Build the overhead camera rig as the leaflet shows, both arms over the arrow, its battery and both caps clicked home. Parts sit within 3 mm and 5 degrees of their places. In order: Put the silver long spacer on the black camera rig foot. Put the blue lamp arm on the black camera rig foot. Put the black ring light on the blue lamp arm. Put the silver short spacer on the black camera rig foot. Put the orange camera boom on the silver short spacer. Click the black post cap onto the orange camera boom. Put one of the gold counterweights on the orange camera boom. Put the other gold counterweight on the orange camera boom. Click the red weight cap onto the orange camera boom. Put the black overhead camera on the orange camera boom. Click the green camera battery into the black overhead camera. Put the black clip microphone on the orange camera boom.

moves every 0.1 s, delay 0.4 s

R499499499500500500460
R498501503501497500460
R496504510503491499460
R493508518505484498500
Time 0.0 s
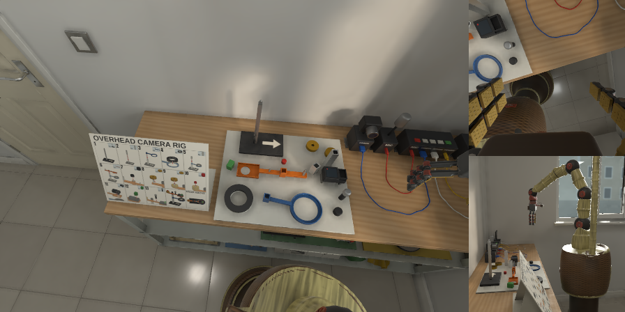C559 R635643310500600500593500463132e565528246

R491512525506479498460
R489515531508474499460
R487517536510469500460
R486518539511467501460
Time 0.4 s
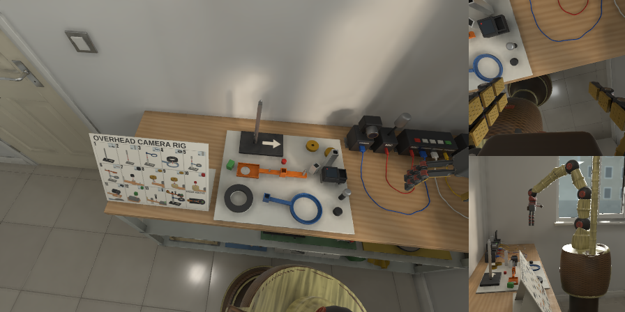C559 R633646315501600503597500475124e565528247

R486518539511467502460
R487517539511467504460
R487518539510466505462
R487518539510466506500
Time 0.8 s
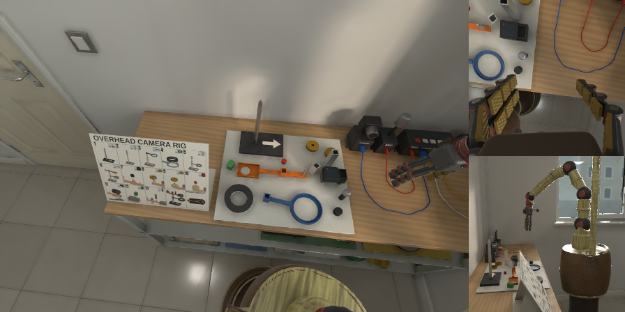C559 R629654329497599515598500518089e569531253

R486518539509467507500
R485518539508467508500
R485518538507467509500
R485518536506468509500
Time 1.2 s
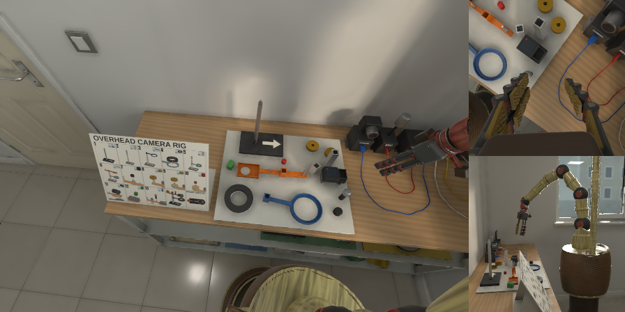C559 R623662346480595523578501563052e578537265

R485519533505471508500
R485520527504476507500
R484520520503482506500
R485519513502488504500
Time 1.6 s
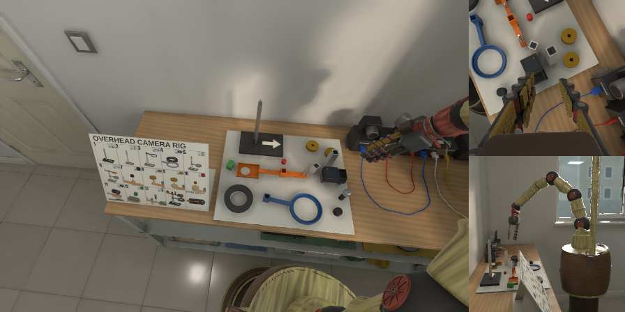C559 R617671362459590516539502592041e590550282

R486517508501493502500
R490513504501497501500
R494507501
R498502499
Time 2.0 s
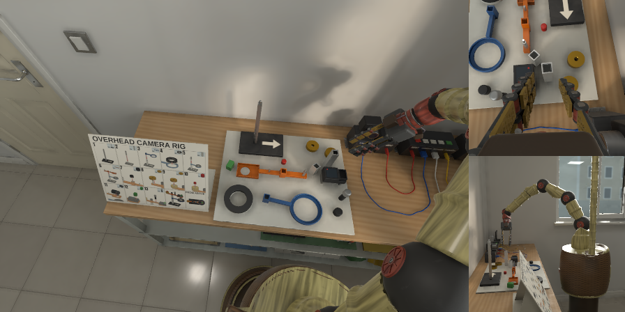C559 R610680371448585505511501599041e594563295

hold
hold
R499499499
hold
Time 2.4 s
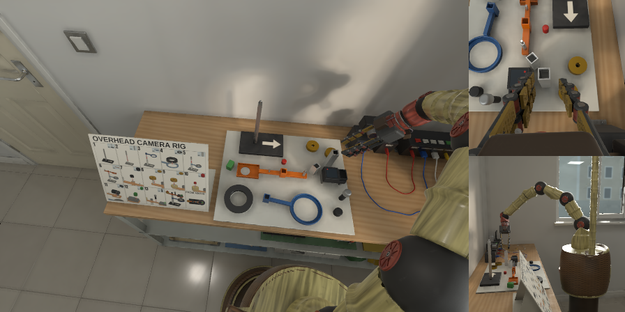C559 R608684373447585504508500600041e595566297

hold
R499497498
hold
hold
R499498499
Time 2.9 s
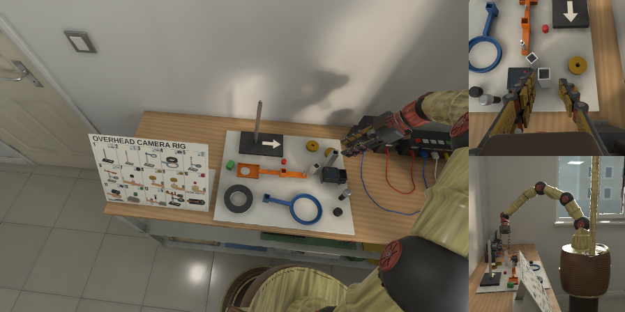C559 R608684373447585504508500600041e595566298

hold
R498500498
R494506496
R490512496
R488516497
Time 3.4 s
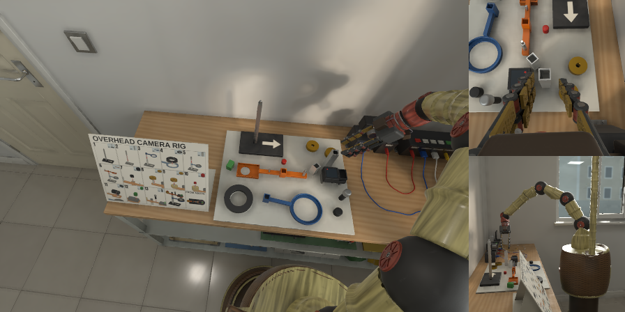C559 R608684373447585504508500600041e594565297

R487518499
R488517500
R490514500
R494508499
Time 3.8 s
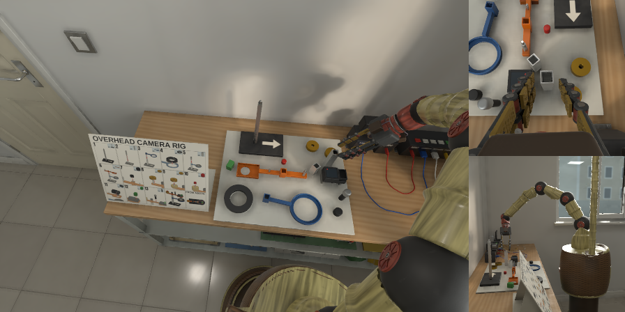C559 R604689372447585504508500600041e594566298

R496503499
R498500499
hold
hold
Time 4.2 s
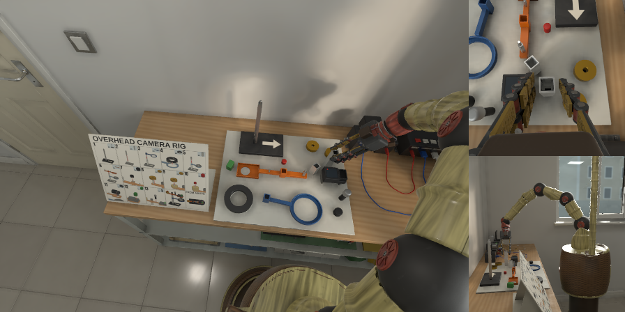C559 R600696372447585504508500600041e593569300

hold
R500498499
hold
R501497499
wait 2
R500499499500500500471
